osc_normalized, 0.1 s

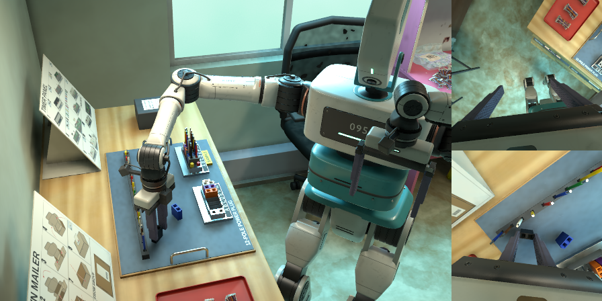R 487 -420 47, 0 0 -100, -100 -7 0, 37. L 350 130 314, 0 0 -100, 0 -100 0, 128. Base. Camera 1253 233 1035, -71 -40 -58, -51 86 2

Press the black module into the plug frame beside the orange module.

[-0.021, 0.007, 0.045, 0.000, 0.000, -0.035, 0.57, 0.000, 0.000, 0.000, 0.000, 0.000, 0.000, -1.00, 0.000, 0.000, 0.000]
